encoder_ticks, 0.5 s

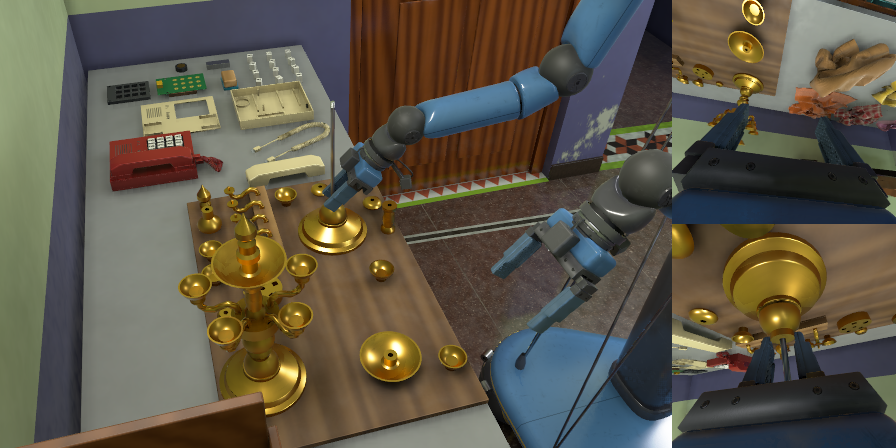R joints 5 14 68 -6 -41 9, 653 -281 105, 64 -13 -76, 19 98 0, 30. L joints 0 -5 125 0 -78 0, 527 216 293, 66 0 -75, 0 100 0, 94. Torso joints 818. Base. Camera 945 718 955, -22 -72 -66, -96 29 0
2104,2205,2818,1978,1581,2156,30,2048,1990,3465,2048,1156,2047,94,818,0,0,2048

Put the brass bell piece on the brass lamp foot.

2104,2205,2814,1978,1583,2156,46,2048,1990,3466,2048,1156,2047,94,818,0,0,2048
